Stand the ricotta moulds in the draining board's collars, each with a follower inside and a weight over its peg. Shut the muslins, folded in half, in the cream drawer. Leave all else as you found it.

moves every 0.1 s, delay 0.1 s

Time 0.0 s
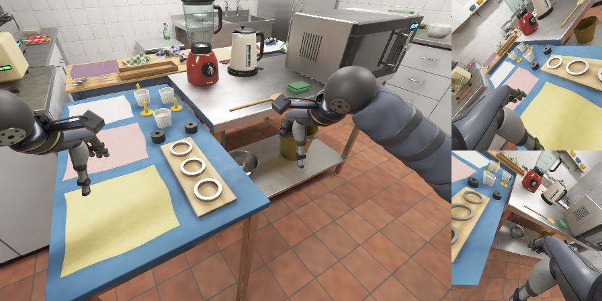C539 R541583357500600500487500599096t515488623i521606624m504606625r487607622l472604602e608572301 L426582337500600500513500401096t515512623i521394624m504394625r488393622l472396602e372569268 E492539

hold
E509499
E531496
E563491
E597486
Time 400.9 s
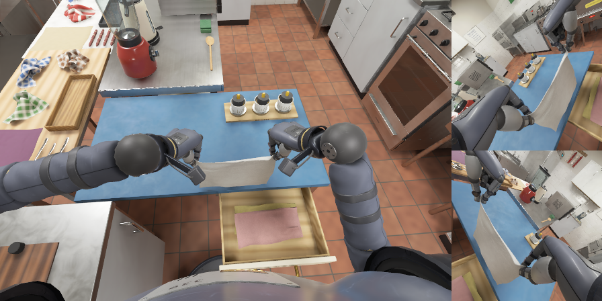C558 R533624327497600505448494585000t515537626i517551625m507545563r490543556l478542551e578627251 L480624323502600505454506411000t515462626i516447626m506455563r490457556l478458551e388588283 E495558

R527490495497499498500 L528490495497505502500
R528495493498499499500 L528495492498505501500
R528500491499498499500 L528499491499504501500
R528504489e513497479 L528504489500504500500
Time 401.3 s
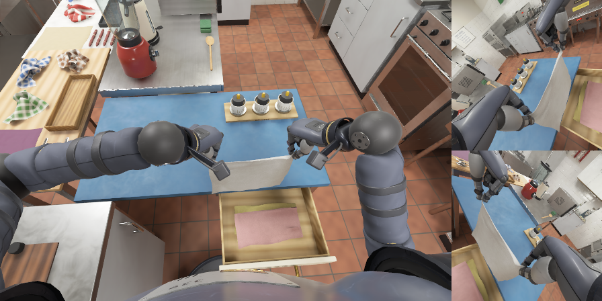C558 R545620325500600500447500585000t515537626i517551625m507545563r490543556l478542551e585625253 L491620320500600500448500415000t515462626i516447626m506455563r490457556l478458551e399588293 E495558

R527507487500498500500e510497473 L527507487500504500500
R525510485e508496469 L525510485500505500500
R523512483499499500500 L523511483500505500500
R519514481499499499500 L519513481500504499500
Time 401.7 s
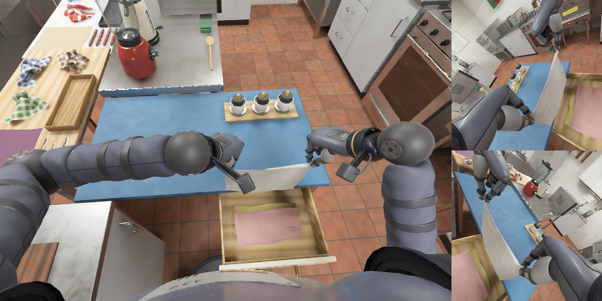C558 R556622319500600500445500583000t515537626i517551625m507545563r490543556l478542551e590623242 L503622315499600500442500418000t515462626i516447626m506455563r490457556l478458551e409592297 E495558

R516515479 L515515479500504499500
R511517478 L510517478500505500500e507509496
R506518477 L507518477500506500500
R504519478 L504520477500505500500
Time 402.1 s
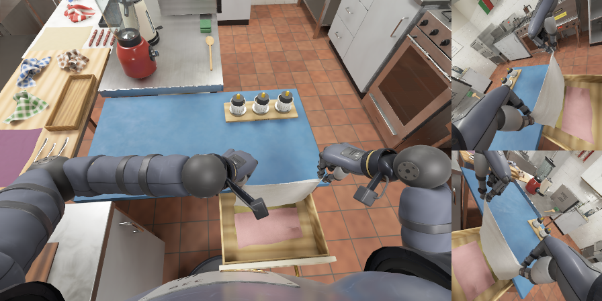C558 R563629311500600499444501583000t515537626i517551625m507545563r490543556l478542551e590621226 L509629306500600500437500422000t515462626i516447626m506455563r490457556l478458551e415597296 E495558

R504520478500500500500e485493462 L503521478500505500500
R503521477 L503521478500505500500
R503521477 L503520477500504500500
R502518477 L502518476500503500500
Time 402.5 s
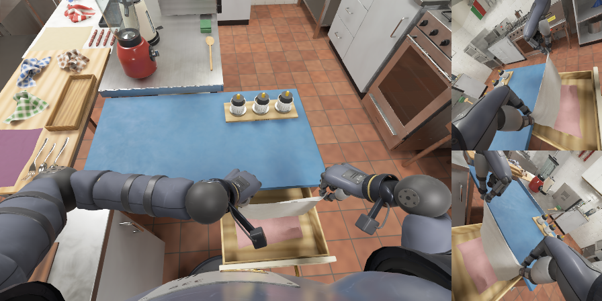C558 R565638301500600500444500583000t515537626i517551625m507545563r490543556l478542551e584618210 L511638297500600500431500427000t515462626i516447626m506455563r490457556l478458551e415602292 E495558

R502516477 L502516477500503500500
R502513479 L501513479
R502511481e495484476 L501511481500501500500e502507493
R501509484e499484480 L501509484500501500500
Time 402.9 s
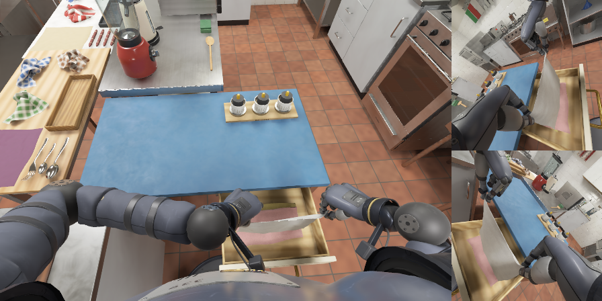C558 R566645292500600500444500583000t515537626i517551625m507545563r490543556l478542551e579612196 L512645287500600500428500430000t515462626i516447626m506455563r490457556l478458551e416607287 E495558

R501508486e504484483 L501507487
R501506490e504487487 L501505489499501500500
R501504492e501491491 L501504492
Re499496495
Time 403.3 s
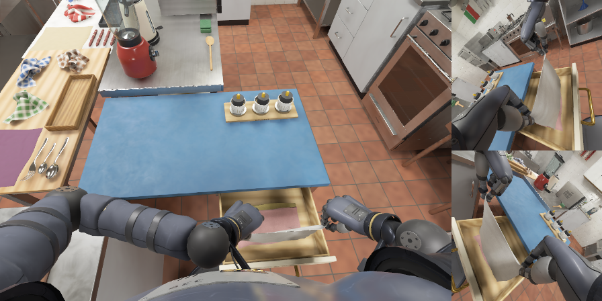C558 R566648286500600500444501583000t515537626i517551625m507545563r490543556l478542551e579605189 L512648281500600500428500431000t515462626i516447626m506455563r490457556l478458551e416609285 E495558

L500501499
hold
hold
hold
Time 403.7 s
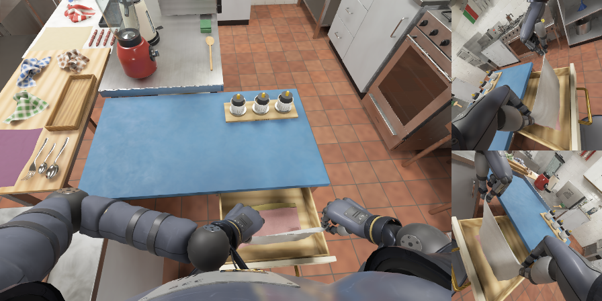C558 R566648284500600499444501583000t515537626i517551625m507545563r490543556l478542551e579604188 L513648280500600500427499431000t515462626i516447626m506455563r490457556l478458551e417610284 E495558

hold
hold
hold
hold
